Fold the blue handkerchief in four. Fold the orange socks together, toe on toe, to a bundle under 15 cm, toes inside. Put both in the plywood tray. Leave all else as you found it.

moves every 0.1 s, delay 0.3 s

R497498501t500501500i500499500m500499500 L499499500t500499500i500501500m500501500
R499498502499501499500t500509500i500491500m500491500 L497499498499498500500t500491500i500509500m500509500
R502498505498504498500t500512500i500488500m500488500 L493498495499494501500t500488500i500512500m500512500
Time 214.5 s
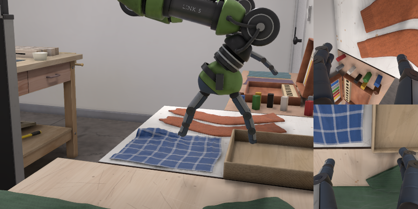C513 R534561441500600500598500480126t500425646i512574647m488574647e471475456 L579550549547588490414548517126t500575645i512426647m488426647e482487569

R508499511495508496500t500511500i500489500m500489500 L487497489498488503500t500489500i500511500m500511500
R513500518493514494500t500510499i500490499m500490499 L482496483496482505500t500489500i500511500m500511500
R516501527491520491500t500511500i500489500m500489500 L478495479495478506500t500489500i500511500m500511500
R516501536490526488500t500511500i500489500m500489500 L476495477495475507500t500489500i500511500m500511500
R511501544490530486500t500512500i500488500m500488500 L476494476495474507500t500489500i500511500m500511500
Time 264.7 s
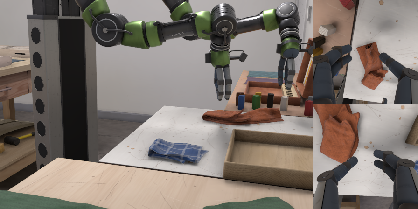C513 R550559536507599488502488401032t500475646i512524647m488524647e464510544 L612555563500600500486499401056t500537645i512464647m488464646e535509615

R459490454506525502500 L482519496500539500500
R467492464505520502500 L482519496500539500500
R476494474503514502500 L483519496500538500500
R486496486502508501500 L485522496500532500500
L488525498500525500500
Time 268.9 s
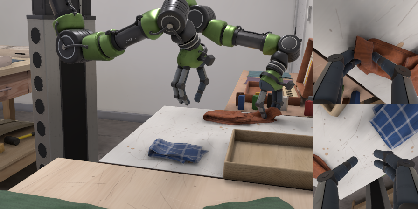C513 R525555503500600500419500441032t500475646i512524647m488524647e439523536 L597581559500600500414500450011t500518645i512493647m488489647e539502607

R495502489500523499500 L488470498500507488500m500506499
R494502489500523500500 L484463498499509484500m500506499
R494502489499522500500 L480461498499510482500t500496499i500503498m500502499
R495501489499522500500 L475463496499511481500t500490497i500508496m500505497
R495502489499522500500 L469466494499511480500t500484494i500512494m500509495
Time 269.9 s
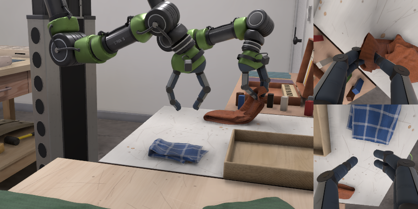C513 R521558494500600500400500503032t500475646i512524647m488524647e433526539 L586562556534594494410530467001t500516645i512499647m488497646e513521614

L458511501502512484500
L462520505501512484500
L465527507501512484500
R500499501500501500500 L469529508500510486500
L475526507500507490500
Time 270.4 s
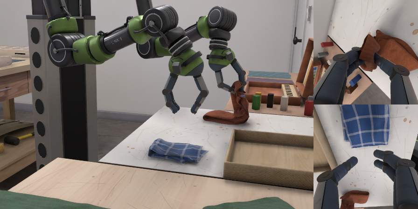C513 R519559489500600500405500530032t500475646i512524647m488524647e432526539 L568558554556582488417554483000t500515645i512499647m488497646e494529623

L482522506500504494500
L488519504
L492514503
L495508502
hold
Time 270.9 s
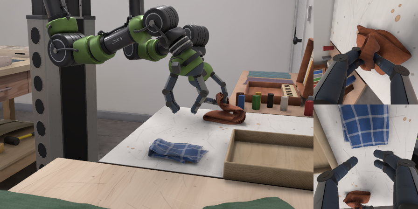C513 R520559489500600500405500532032t500475646i512524647m488524647e432526539 L556569556567571480427568494000t500515645i512499647m488497646e480531637

hold
hold
hold
hold
hold
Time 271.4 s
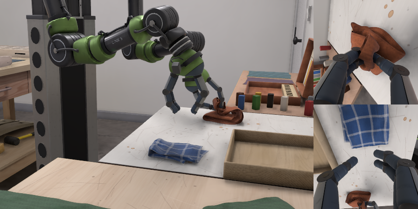C513 R520559489500600500405500532032t500475646i512524647m488524647e432526539 L554572557568571480427568494000t500515645i512499647m488497646e479531639

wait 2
L498498501t500489495i500508495m500506496
R499498501 L496496501t500505500i500488501m500488501
L494495502t500523502i500466501m500472502
L493494502t500529501i500462500m500467501
L492492502500498501500t500524500i500470499m500473500
L492490502499496504500t500512500i500484499m500483499
L490484502498491510500t500504500i500493499
R498500500 L489478503497485515500
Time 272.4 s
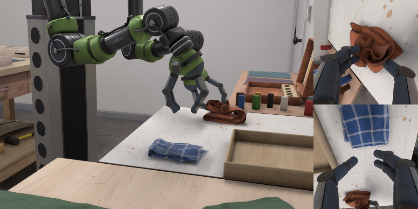C513 R520558489500600500405500532032t500475646i512524647m488524647e432526539 L553571557568571480427568494042t500533646i512473648m488474648e478531639

R494500502 L490474506496481519500
R489501505500499500500 L492474510496479521500
R479500511 L496476515494479521500
R469500515 L499479520493479521500
R461499519500499500500 L502482525492479520500
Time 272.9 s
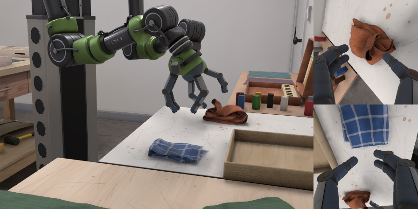C513 R519559489500600500405500532032t500475646i512524647m488524647e432526539 L549565559559580487420556481070t500544646i512458646m488458647e480531637

R457499520 L505484529491479519500
R457500521500499500500 L506485530490480518500
R460500519500499500500 L506486529489481516500
R468500515 L505488526489483514500
R477499511 L504490521490486511500
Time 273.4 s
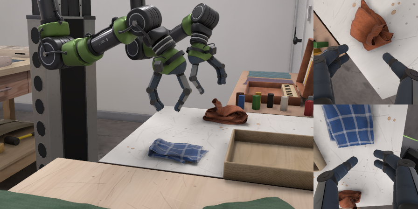C513 R507559495500600500405500530032t500475646i512524647m488524647e421529546 L548556567535593493417528451070t500544646i512457646m488458647e484531634

R487499507 L503493514
L501496507497496503500
R498500501
hold
hold
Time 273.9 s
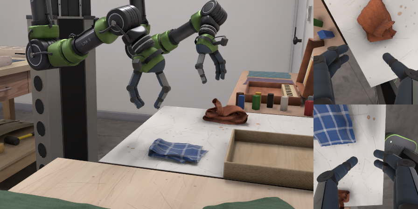C513 R495559501501600500404501529032t500475646i512524647m488524647e410531553 L550552577519597485428504431070t500544646i512457646m488458647e483531636

hold
B504498500
B515493499
B529488499
B539484499
B542482499
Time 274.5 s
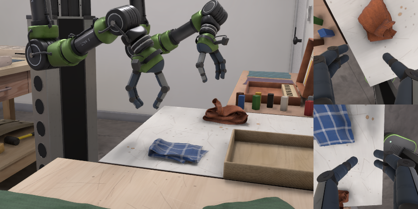C513 R494559501500600500404500529032t500475646i512524647m488524647e410531552 L550551577518597485429502430070t500544646i512457646m488458647e483531636

B537484498
R498499501 B526489499
hold
hold
hold
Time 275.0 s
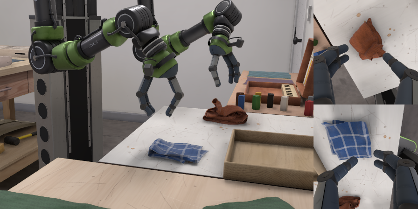C513 R504560481500600500405500530032t500475646i512524647m488524647e419531534 L560552556518597485428503431070t500544646i512457646m488458647e493531617

hold
hold
hold
hold
hold
